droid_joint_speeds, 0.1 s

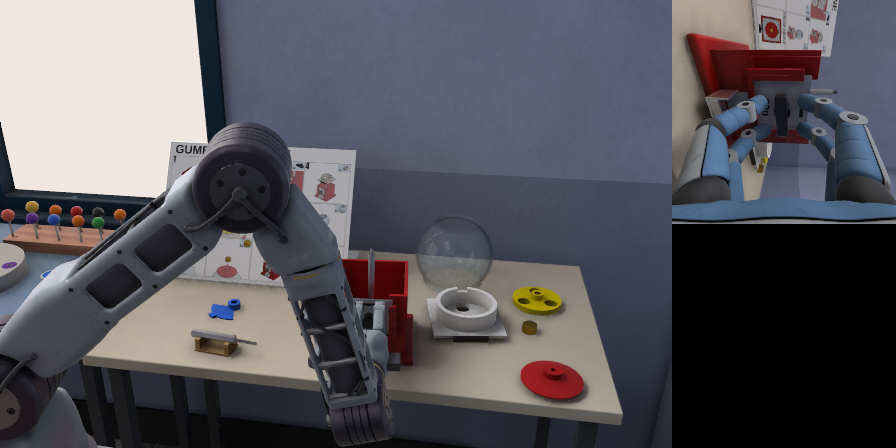R joints 77 45 120 96 86 -167, 671 -426 99, 99 11 -4, 4 3 100, 33, tips 19 -26 146, 18 23 147, -18 23 147, -18 -24 146. Torso joints 271. Base. Camera -303 -575 728, 89 19 -41, 20 -98 -1

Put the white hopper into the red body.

[0.18, -0.05, 0.03, -0.17, 0.05, 0.02, 0.72, 0.000, 0.000, 0.000, 0.000, 0.000, 0.000, 0.000, 0.000, 0.000, 0.000, 0.000, 0.000, 0.000, 0.000, 0.000, 0.00]
